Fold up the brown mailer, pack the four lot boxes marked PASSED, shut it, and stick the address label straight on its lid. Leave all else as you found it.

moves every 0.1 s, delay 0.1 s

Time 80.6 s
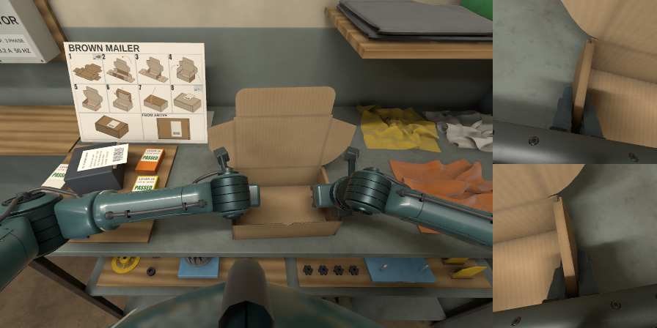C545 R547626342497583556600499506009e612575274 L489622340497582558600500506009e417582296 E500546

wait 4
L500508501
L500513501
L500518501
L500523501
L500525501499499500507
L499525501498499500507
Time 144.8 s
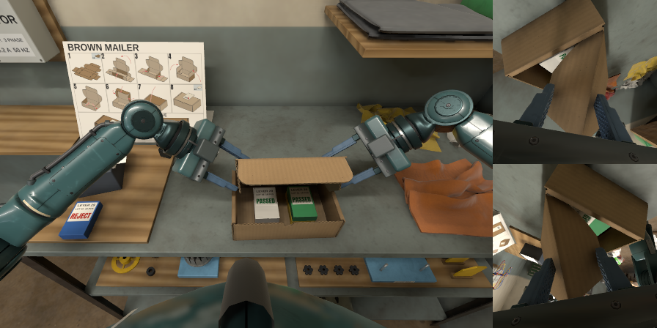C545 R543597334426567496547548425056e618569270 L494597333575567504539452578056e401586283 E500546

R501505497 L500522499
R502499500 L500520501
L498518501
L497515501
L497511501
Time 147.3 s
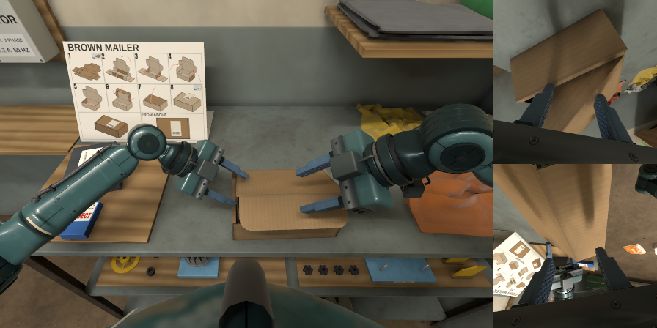C545 R521584314437574523504533406056e620564270 L493606333575566504539452578056e400588280 E500546

hold
R501501501
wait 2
R500501501
hold
R500502502
R499511505
R498521509
R498523510
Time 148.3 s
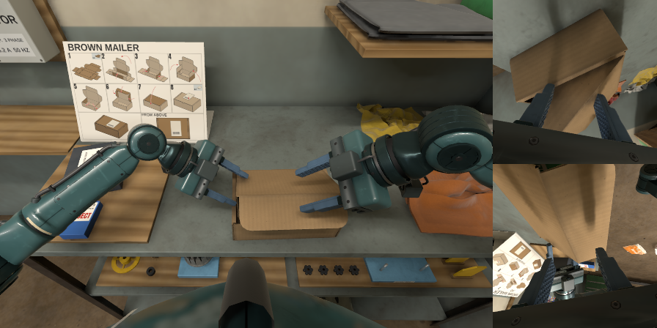C545 R521588316437574523504533406056e620566270 L493606333575566504539452578056e400588280 E500546

R499518510e498504501
R500514509
R500511509
R500510511
R500508512
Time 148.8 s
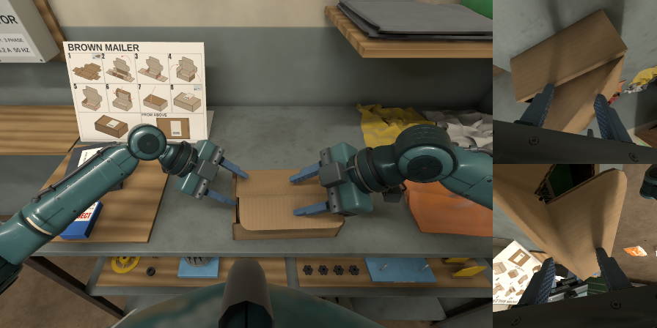C545 R521596321437574523504532405056e618569271 L493606333575567503539452578055e400588280 E500546

R500507512
R500508511
R501510507
R501513503
R501516500
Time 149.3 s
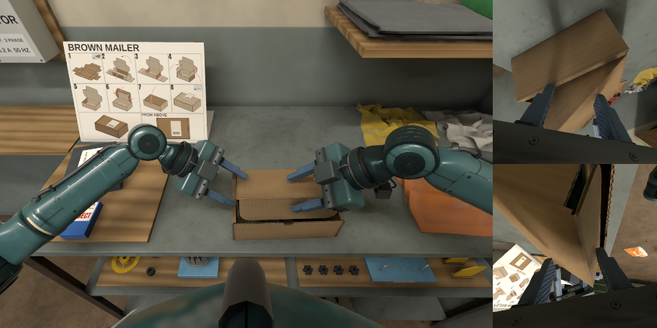C545 R521600324437574522504532405057e617571271 L493606333574567503540452578055e400588280 E500546

R500515499
R500509499
hold
hold
hold
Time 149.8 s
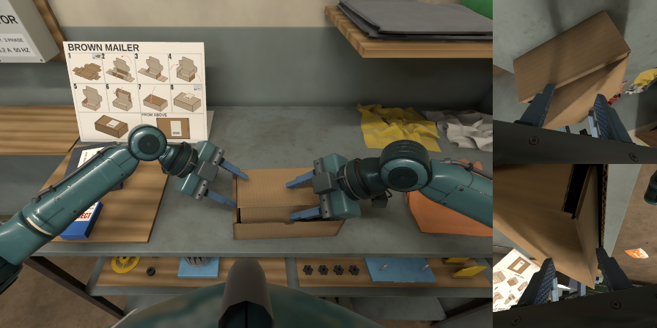C545 R521605324437574523504533406057e617572270 L493606333574567503540452579055e400588280 E500546

R500500501
hold
hold
R500501501
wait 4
R500501501500500500504 L498499501
R501501499 L494493500
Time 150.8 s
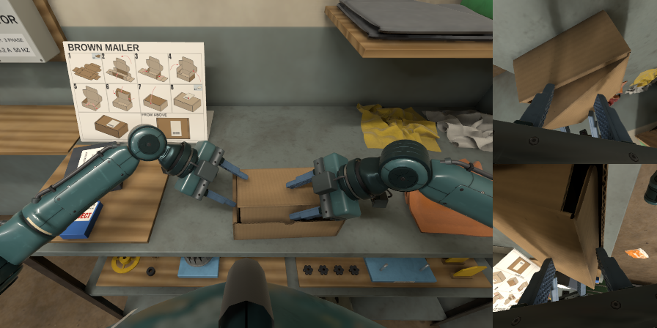C545 R521604323437574523504533406059e617572270 L493606333574567503540453579055e400588280 E500546

R502501491 L486485498
R502503483500499500500 L478480497501499500500
R502511480 L468473501505496500500
R501518483 L461469508511492501500
R500518489 L463481527523484503500
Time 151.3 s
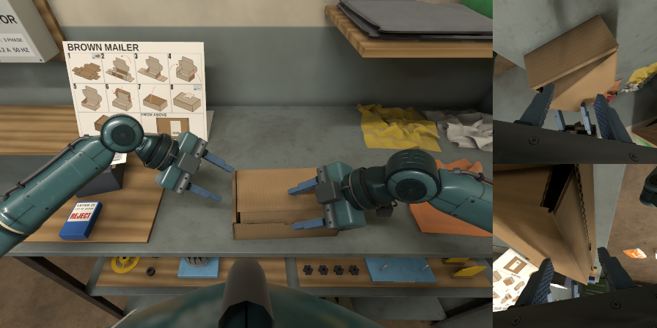C545 R522607317437574523505533406061e620571265 L481596332574567510536448578055e389582274 E500546

R500516495 L468495546532477505500
R500512499 L470501549533474506500
R500509500 L470501544531474507500
R500505500 L465502533526472507500e511529475
L456503523519468506500e525542470
